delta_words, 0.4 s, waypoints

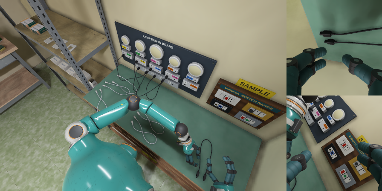R 297 765 120, 2 -7 100, 52 -85 -7, 79, tips 0 -48 146, 12 47 147, -12 48 147. L 242 922 150, 41 76 -51, 63 17 76, 26, tips 0 22 145, 12 -21 147, -12 -22 147. Base. Camera 1024, -6 83 55, 100 7 0

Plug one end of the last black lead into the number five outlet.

R right 0 open 1t500500500i500500500m500500500 L right 16 down 47 near 44 tipnear 13 cw 15 tipleft 2t500501500i500499500m500500500
